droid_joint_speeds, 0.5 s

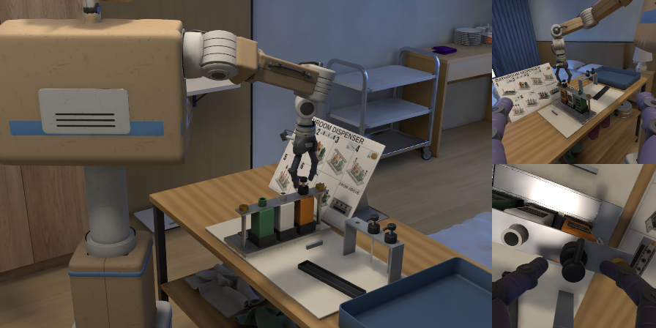R joints 50 58 -59 65 -77 -16 130, 364 -511 1010, 0 0 -100, 77 -64 0, 54, tips 0 -36 146, 0 35 146. L joints 41 43 -34 81 -77 48 107, 365 152 1260, -13 -99 -7, -99 14 -7, 126, tips 0 75 146, 0 -74 147. Torso joints 751. Base. Camera -1429 -368 1784, 93 2 -37, 2 -100 0

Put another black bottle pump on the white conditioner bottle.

[0.33, 0.16, -0.44, 0.15, 0.03, 0.24, -0.24, 0.73, 0.000, 0.013, -0.001, 0.000, -0.014, -0.002, 0.00, 0.00, 0.00, 0.00, 0.00, 0.00, 0.00, 0.00, 0.000, 0.000, 0.000, 0.000, 0.000, 0.000, 0.000, 0.000, 0.000, 0.000]
